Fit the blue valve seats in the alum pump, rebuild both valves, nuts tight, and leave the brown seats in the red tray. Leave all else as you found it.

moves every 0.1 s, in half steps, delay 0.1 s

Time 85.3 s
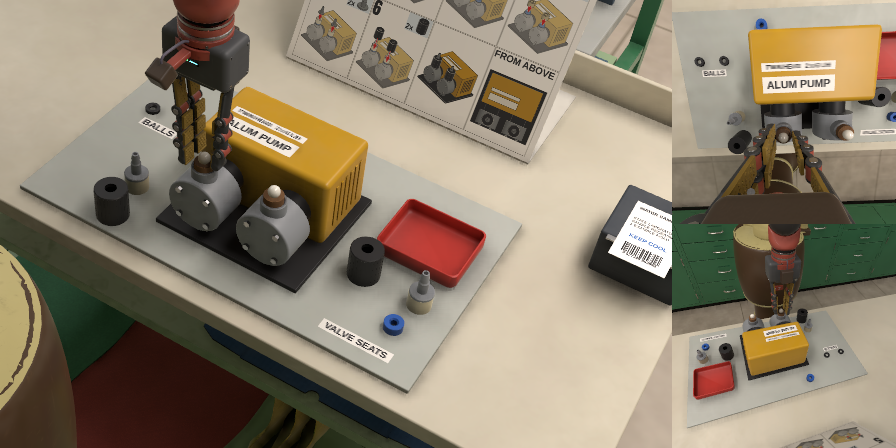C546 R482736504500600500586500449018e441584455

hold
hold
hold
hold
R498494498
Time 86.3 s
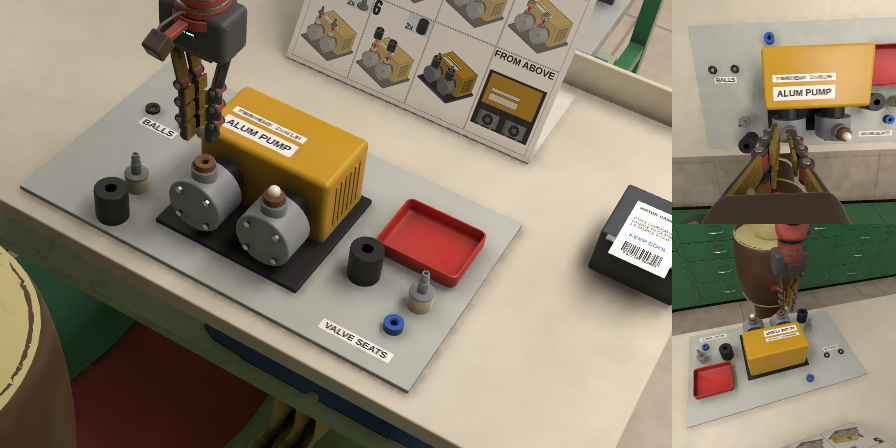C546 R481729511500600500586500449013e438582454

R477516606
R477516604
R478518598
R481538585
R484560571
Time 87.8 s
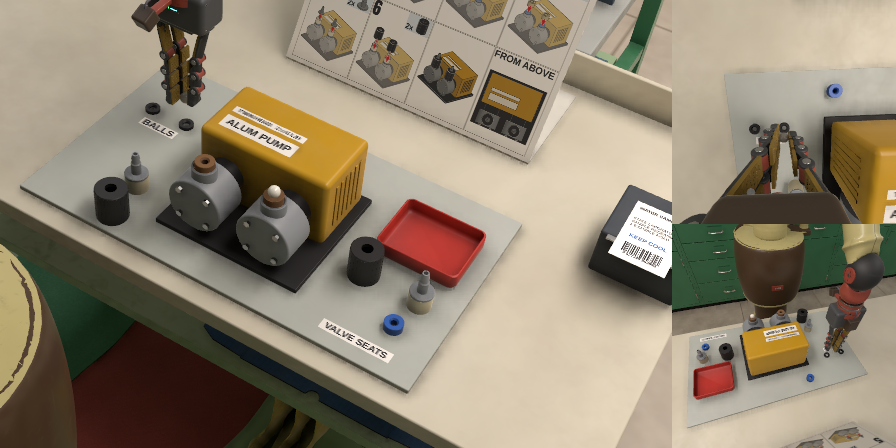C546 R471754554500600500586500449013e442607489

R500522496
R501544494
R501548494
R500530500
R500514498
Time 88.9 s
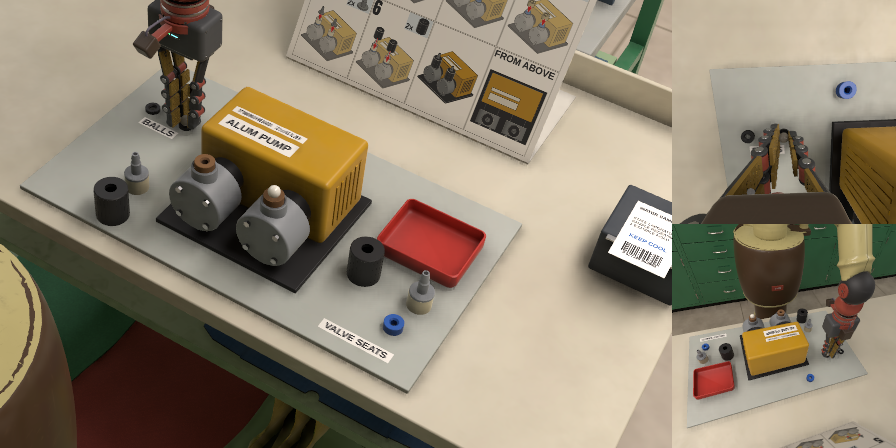C546 R471764554500600500586500449013e444614493

hold
hold
hold
hold
hold
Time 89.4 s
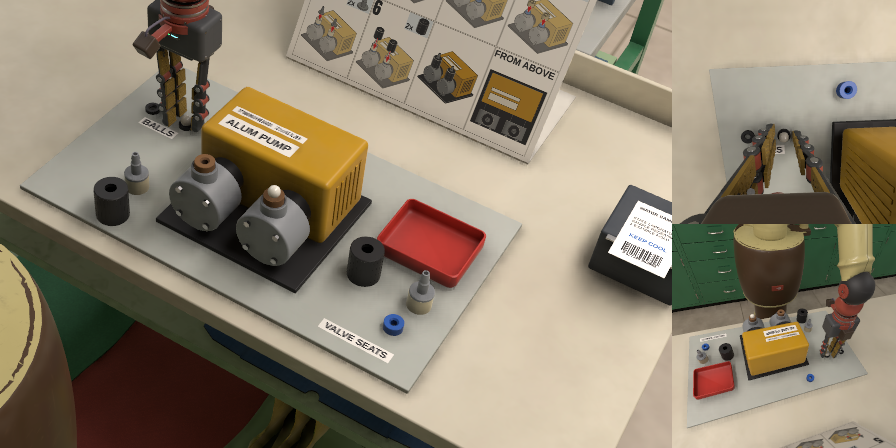C546 R471765554500600500586500449028e444614493

hold
R501466494500500500510
R503436490
R506406476
R508398458
R510394455
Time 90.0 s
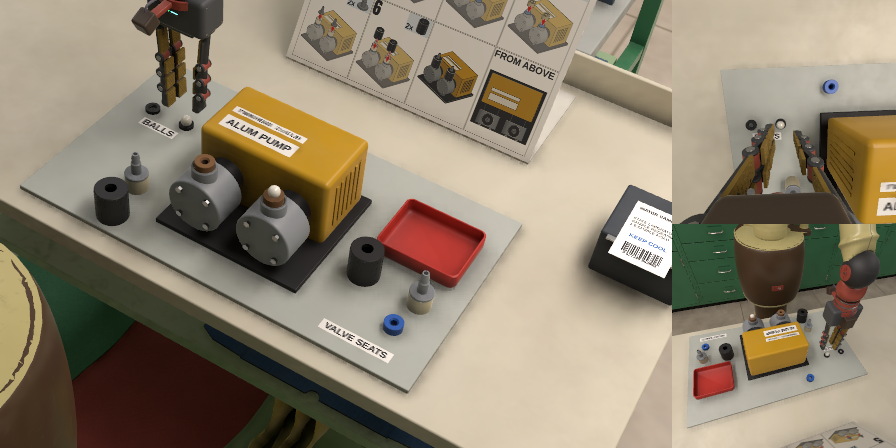C546 R472748550500600501586500449036e441601484

R512404451
R513432439
R517462423
R520480403
R523482392
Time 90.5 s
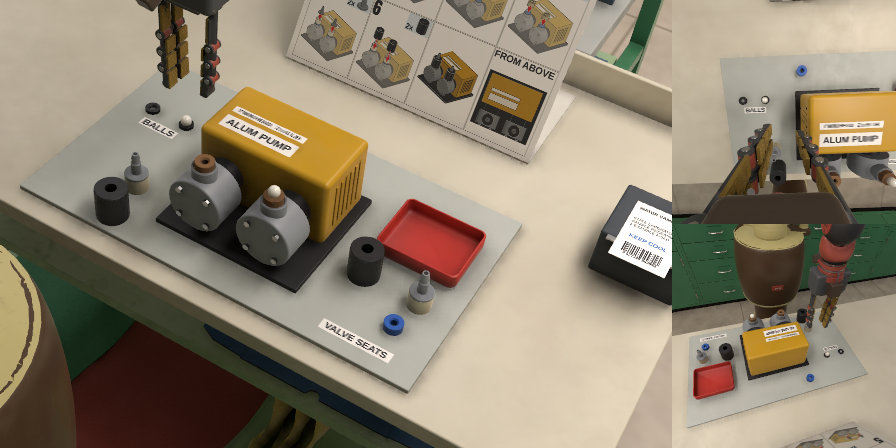C546 R476733532500600501586500449038e439588468

R524482384
R524486388
R518502405
R514518427
R510528459
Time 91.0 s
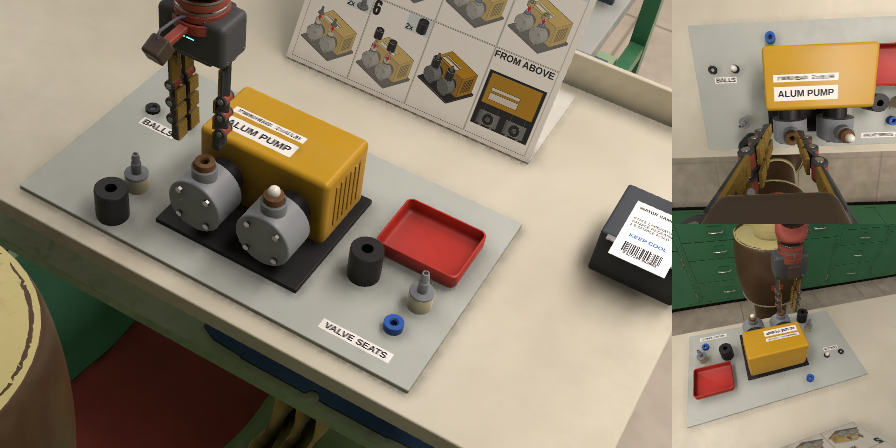C546 R481732507500600501586501449038e439583454

R503530484
R500522498
R498510500
hold
hold
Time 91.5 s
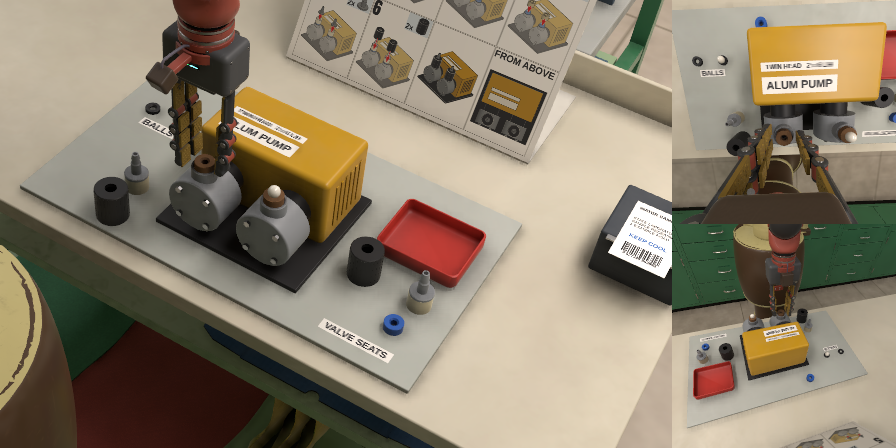C546 R482738504500600500586500449038e441585455

hold
hold
hold
R500498498500500500477
hold
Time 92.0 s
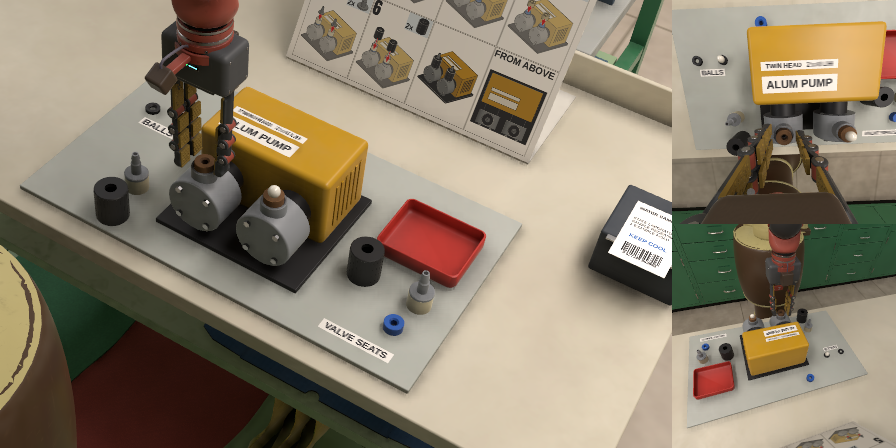C546 R482738504500600500586500449038e441585455

hold
hold
hold
hold
hold
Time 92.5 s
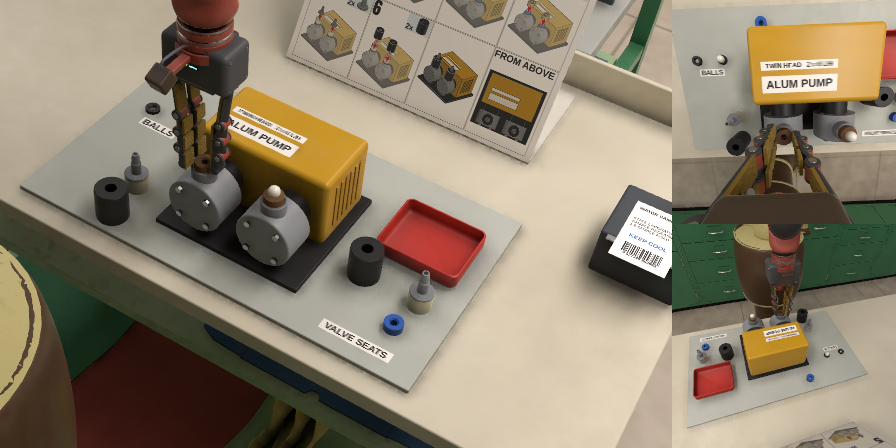C546 R482738504500600500586500449024e441585456

hold
hold
hold
R502482496
R506458497
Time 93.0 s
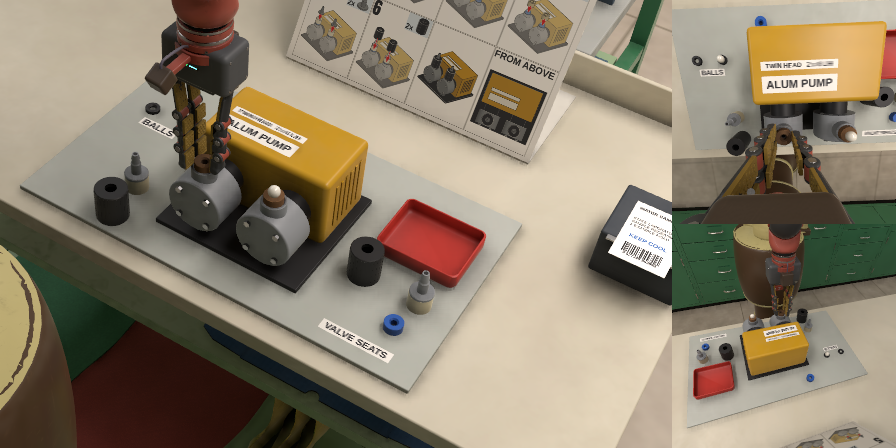C546 R482738504500600500586500449024e441585456

R526450498
R558464497
R591486498
R610500499
R615508498
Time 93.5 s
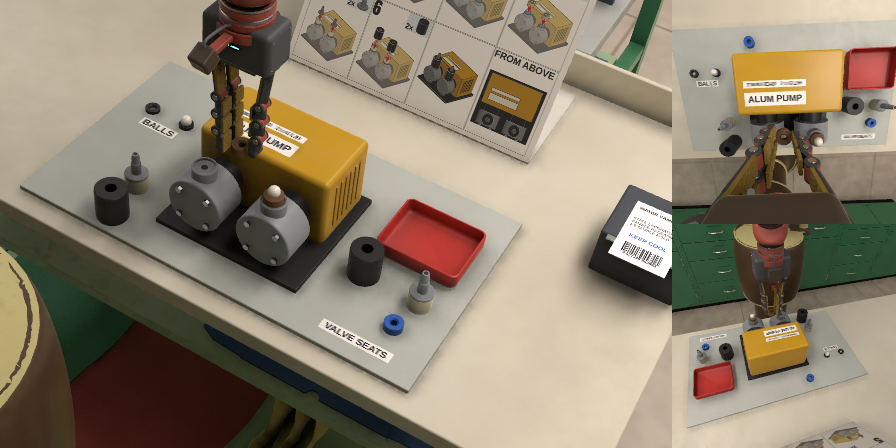C546 R500730504499600500586501449024e448585454

R615506496
R613504496
R613504498
R611508497
R608512499500500498500
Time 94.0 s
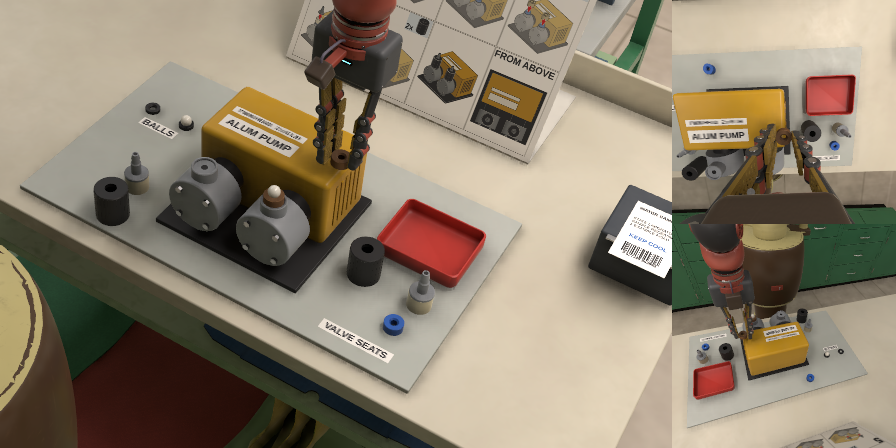C546 R531732504499600500586501449024e466595457

R598526498
R584550499
R574568498
R570572500
R558562501
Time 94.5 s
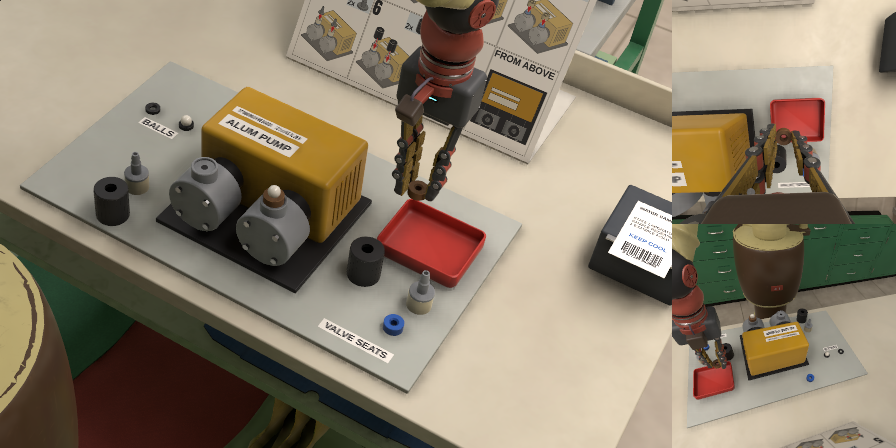C546 R553745503499600500586501449024e480609460

R536548501
R514530499
R500514498
R496504500
R496502500
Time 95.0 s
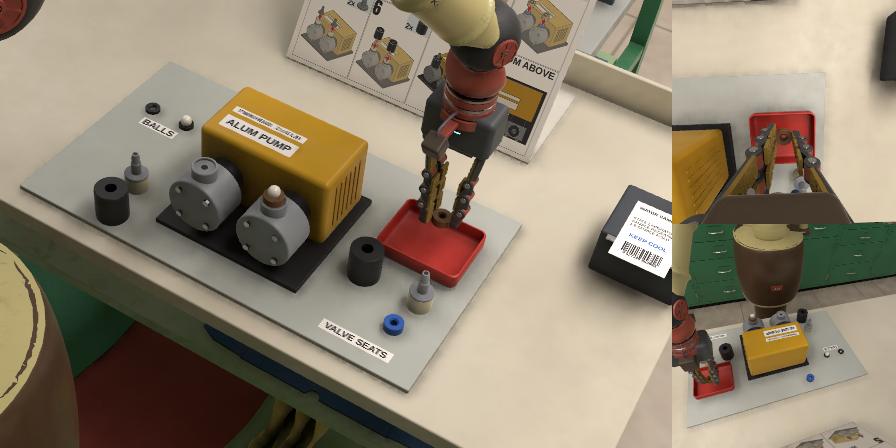C546 R560755503500600500586500449024e488620462

hold
hold
hold
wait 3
R496496502
hold
